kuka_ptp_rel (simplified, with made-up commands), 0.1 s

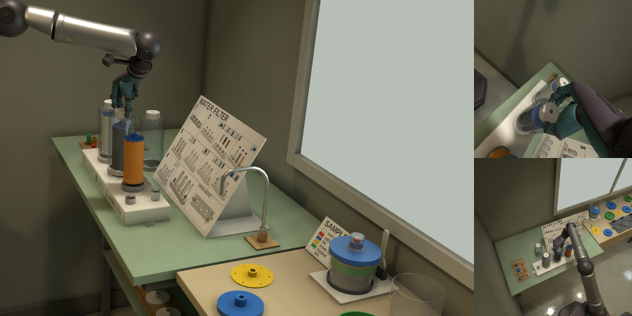R joints -2 42 -23 59 49 98 -117, 595 7 240, 0 0 -100, -14 99 0, 36, tips 15 20 125, 24 72 125, 6 71 126, -10 40 66, -22 39 60. Torso joints 626. Base. Camera 90 -1597 744, 46 82 -35, 89 -46 8

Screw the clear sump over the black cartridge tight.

PTP_REL {A1 0.02, A2 0.06, A3 -0.01, A4 -0.13, A5 0.02, A6 0.06, A7 0.04}
GRIP(22.6)
SET_index({index_x -0.4, index_y -1.5, index_z -0.3})
SET_middle({middle_x 0.0, middle_y -1.4, middle_z -0.8})
